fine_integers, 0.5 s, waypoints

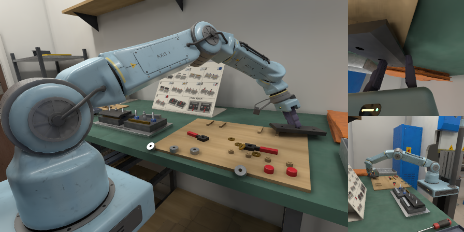R 702 -332 35, -3 -44 -90, 89 40 -22, 43. Base. Camera -61 -343 267, 79 55 -28, 56 -83 -6
70159,-33237,3530,14996,24507,-5857,4255,0,0,0

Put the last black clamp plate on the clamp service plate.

70522,-32843,5100,14220,25573,-9277,3058,-1,15,-1
